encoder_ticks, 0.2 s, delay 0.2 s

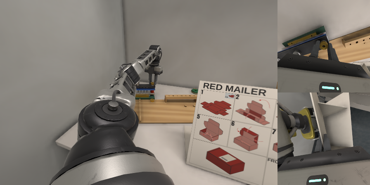R joints 130 50 -117 126 -31 74 -25, 242 -110 174, -46 35 -81, 87 0 -50, 3. L joints 75 75 -43 42 -117 107 0, 347 696 118, 1 0 -100, 64 -77 0, 26. Torso joints 325. Base. Head 74 29. Camera 66 87 405, 25 84 -48, 96 -28 0
3525,2620,721,3478,1694,2892,1763,3,2896,2902,1557,2525,714,3266,2053,26,325,0,0,2048,2885,2376

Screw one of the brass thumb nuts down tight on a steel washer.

3525,2620,722,3475,1698,2896,1762,0,2912,2908,1520,2528,734,3263,1475,21,325,0,0,2048,2885,2376
